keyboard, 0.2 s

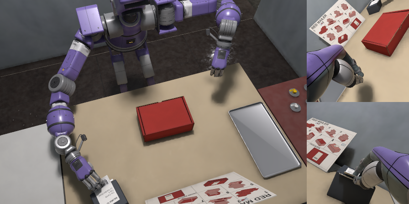R -239 1004 219, 55 72 -41, 39 -66 -64, 0, tips 15 45 123, 21 57 126, 4 60 124, -12 61 121. L 277 917 716, 0 100 0, 22 0 97, 0, tips 15 -41 124, 21 -51 126, 4 -49 125, -12 -51 122. Base. Camera 1889, -2 86 52, 100 2 0

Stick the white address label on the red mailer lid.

R> a2 r7 w4
